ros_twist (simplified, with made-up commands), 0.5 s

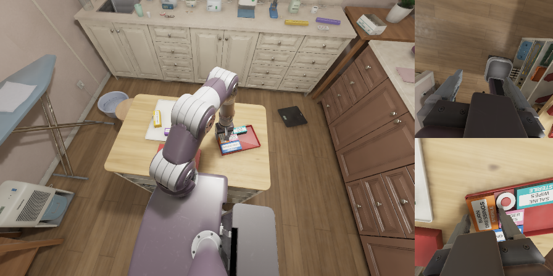R -89 -538 49, 0 0 -100, -94 -34 0, 66. L 399 299 244, 0 0 -100, 0 -100 0, 94. Base. Head -83 62. Camera -52 -66 885, 6 -47 -88, -99 -12 0

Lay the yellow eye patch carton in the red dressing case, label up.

right_twist: {linear: {x: 0.020, y: -0.003, z: 0.034}, angular: {x: 0.00, y: 0.00, z: 0.00}}
right_gripper: {position: 0.066}
left_twist: {linear: {x: 0.000, y: 0.000, z: 0.000}, angular: {x: 0.00, y: 0.00, z: 0.00}}
left_gripper: {position: 0.094}
cmd_vel: {linear: {x: 0.000, y: 0.000}, angular: {z: 0.000}}
head: {pan: 0.00, tilt: 0.00}
